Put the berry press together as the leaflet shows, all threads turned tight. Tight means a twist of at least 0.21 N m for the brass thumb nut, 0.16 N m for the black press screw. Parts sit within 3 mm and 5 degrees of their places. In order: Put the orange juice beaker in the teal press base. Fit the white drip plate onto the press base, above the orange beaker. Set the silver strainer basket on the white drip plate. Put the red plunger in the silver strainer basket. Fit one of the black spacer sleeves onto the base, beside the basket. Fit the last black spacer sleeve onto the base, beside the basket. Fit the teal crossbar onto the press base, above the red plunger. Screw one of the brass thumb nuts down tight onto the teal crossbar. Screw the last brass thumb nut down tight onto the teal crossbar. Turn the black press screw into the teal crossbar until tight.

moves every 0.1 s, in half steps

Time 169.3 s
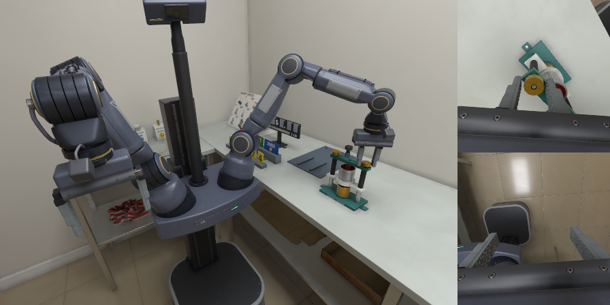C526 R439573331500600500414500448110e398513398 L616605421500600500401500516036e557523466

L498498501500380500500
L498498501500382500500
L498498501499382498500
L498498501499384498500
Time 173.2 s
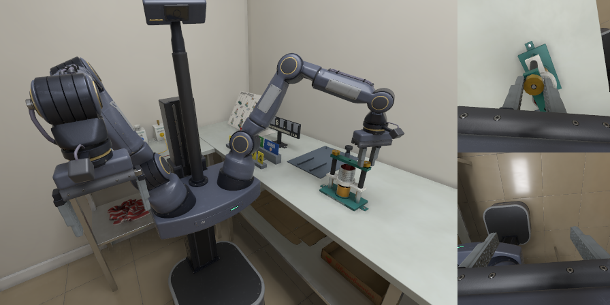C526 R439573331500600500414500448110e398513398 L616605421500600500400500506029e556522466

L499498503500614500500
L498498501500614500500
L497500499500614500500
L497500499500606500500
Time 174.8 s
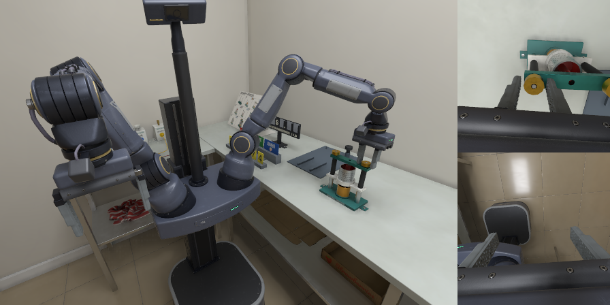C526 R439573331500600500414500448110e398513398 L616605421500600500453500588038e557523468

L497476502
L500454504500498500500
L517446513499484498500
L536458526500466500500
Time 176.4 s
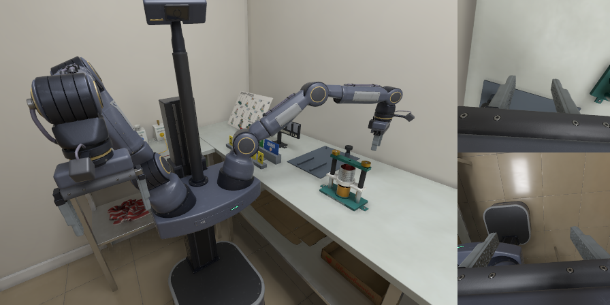C526 R439573331500600500414500448110e398513398 L658614477500600500437499423054e580548474

L481530635502416499500
L483532634502416499500
L482530633500418500500
L483530623500424500500
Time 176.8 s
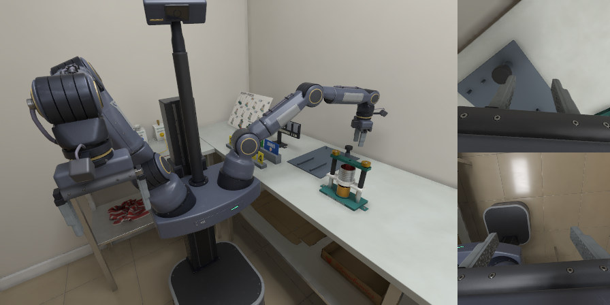C526 R439573331500600500414500448110e398513398 L655621505500600500492500400054e580551484

L486534589500446500500
L492534546502472499500
L496518514502492499500
L498506504
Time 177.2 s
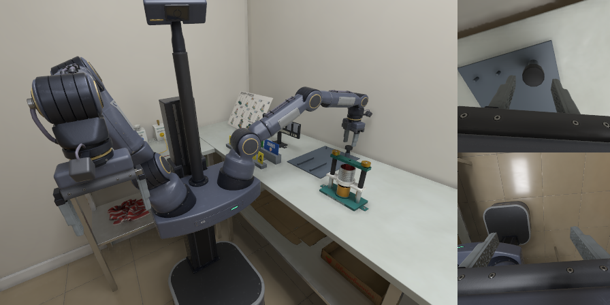C526 R439573331500600500414500448110e398513398 L653628517500600500518500402054e581556489

L497498499
hold
hold
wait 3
L497496499
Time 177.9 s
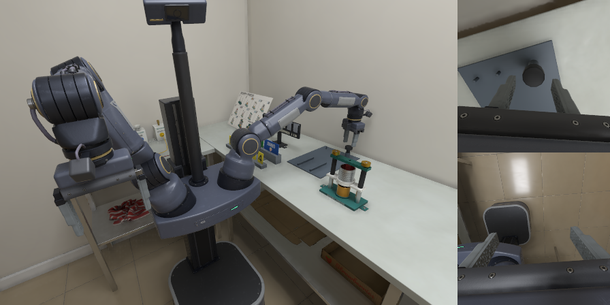C526 R439573331500600500414500448110e398513398 L653628517500600500518500402054e581556489

hold
hold
hold
L501512502
L503526505
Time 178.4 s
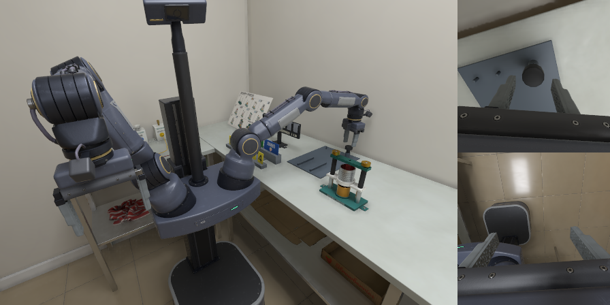C526 R439573331500600500414500448110e398513398 L653628517500600500518500402054e582557489

L502536503
L499534503
L497520499
hold
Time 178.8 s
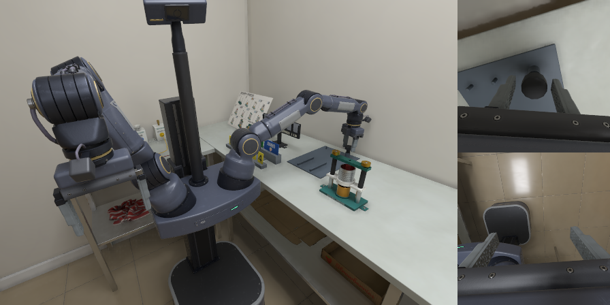C526 R439573331500600500414500448110e398513398 L654635518500600500518500402054e583560489

hold
L498498501500500500479
L498498501
hold
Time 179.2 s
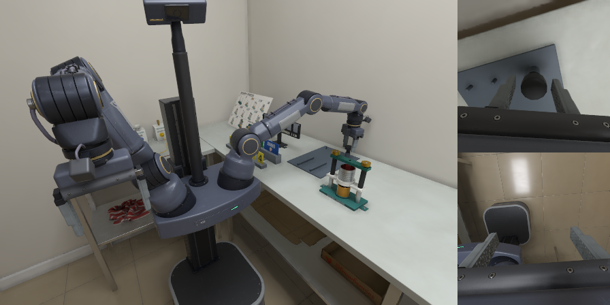C526 R439573331500600500414500448110e398513398 L654636518500600500518500402054e583560489

hold
hold
hold
hold
hold
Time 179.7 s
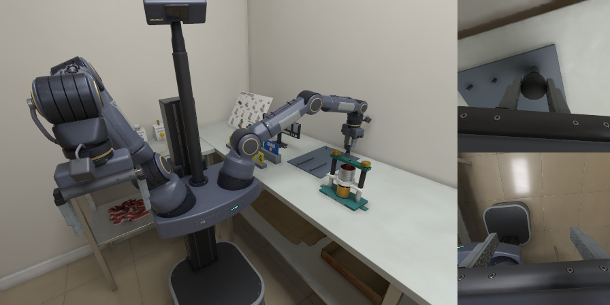C526 R439573331500600500414500448110e398513398 L654636518500600500518500402037e583560489

L497476499500500500496
L496450498500498500500
L491418492499494498500
L484404479499484498500
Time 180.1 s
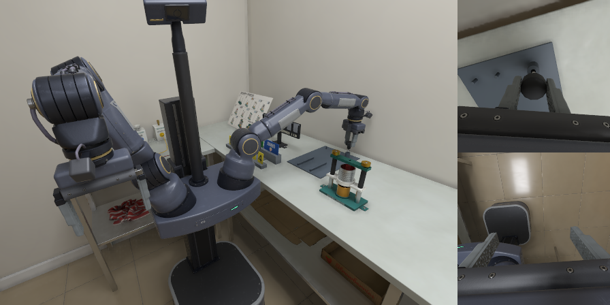C526 R439573331500600500414500448110e398513398 L654627517500600500520500402037e582556488

L468408449500464500500
L452428417501444502500
L441444398500430500500
L436450389500422500500
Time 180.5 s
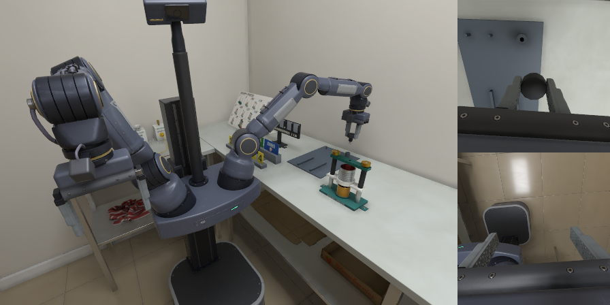C526 R439573331500600500414500448110e398513398 L645611502501600501554500416037e571537479

L435454387498422501500
L437454386498422501500
L437454386498420501500
L433454384498418501500
